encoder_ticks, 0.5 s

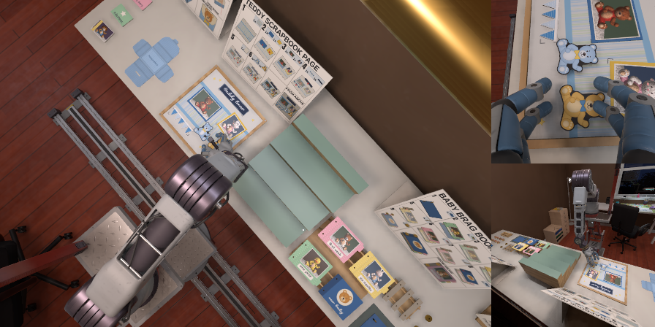R joints -7 64 110 -92 -35 102, 611 200 36, 0 58 -82, 100 -3 -2, 54, tips 18 -35 147, 18 35 147, -18 35 145, -18 -38 146. Torso joints 603. Base. Camera 620 -13 1192, 3 6 -100, 75 -66 -1
1972,2780,3299,1005,1651,3210,54,18,-35,147,18,35,147,-18,35,145,-18,-38,146,603,0,0,2048

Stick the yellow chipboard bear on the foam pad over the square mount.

1970,2767,3316,982,1648,3245,55,18,-36,147,18,36,147,-18,43,147,-18,-37,146,602,0,0,2048
